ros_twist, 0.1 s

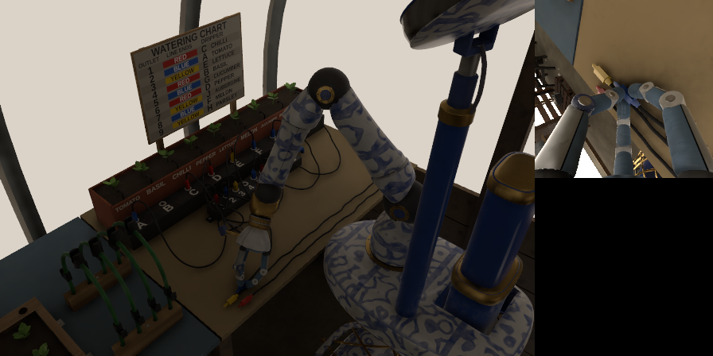R 320 319 21, -19 61 -77, -6 -79 -61, 10, tips 0 -7 147, 14 7 147, -14 7 147. Base. Camera -322 887 1037, 55 -57 -62, -73 -68 -1

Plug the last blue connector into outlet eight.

twist: {linear: {x: 0.000, y: 0.000, z: 0.000}, angular: {x: 0.00, y: 0.00, z: 0.00}}
gripper: {position: 0.005}
thumb: {thumb_x: 0.000, thumb_y: 0.015, thumb_z: -0.012}
index: {index_x: -0.040, index_y: -0.022, index_z: -0.015}
middle: {middle_x: 0.037, middle_y: -0.021, middle_z: -0.019}
cmd_vel: {linear: {x: 0.000, y: 0.000}, angular: {z: 0.00}}
